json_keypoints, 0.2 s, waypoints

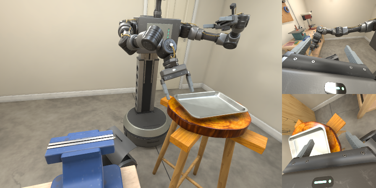R 790 -133 973, 51 22 -83, -1 -97 -26, 104. L 514 169 1259, 9 -99 -7, -94 -6 -34, 110. Camera 1298 -463 1264, -85 25 -47, 25 97 5
{"right": {"points": [729.0, -159.0, 1072.7, 791.4, -72.8, 989.3, 789.6, -192.9, 956.7]}, "left": {"points": [503.5, 288.5, 1267.6, 453.0, 165.4, 1237.1, 575.0, 173.1, 1281.4]}}

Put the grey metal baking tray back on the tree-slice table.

{"right": {"points": [732.6, -164.5, 1080.5, 795.2, -75.8, 997.8, 793.5, -201.1, 964.1]}, "left": {"points": [503.4, 288.8, 1267.5, 453.0, 165.7, 1237.0, 574.9, 173.3, 1281.3]}}
